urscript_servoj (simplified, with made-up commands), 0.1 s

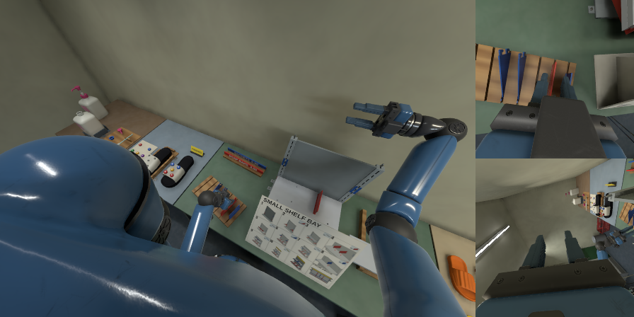R joints 9 52 73 94 -101 -143, 654 -89 613, -4 100 -5, -5 -5 -100, 40. L joints 17 -24 118 17 -68 -33, 388 245 118, 50 -13 -86, -24 -97 1, 28. Torso joints 807. Base. Camera 97 36 926, 54 29 -79, 48 -88 0
right: servoj([0.1627, 0.9040, 1.2657, 1.6474, -1.7676, -2.4875])
right: rq_move(148)
left: servoj([0.2916, -0.4213, 2.0615, 0.2985, -1.1830, -0.5780])
left: rq_move(178)
set_torso([0.807])
set_base([0.000, 0.000, 0.0000])

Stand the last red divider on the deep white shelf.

right: servoj([0.1623, 0.9050, 1.2631, 1.6467, -1.7674, -2.4888])
left: servoj([0.2718, -0.4025, 1.9907, 0.2913, -1.1324, -0.5825])
set_base([0.000, 0.000, -0.0003])
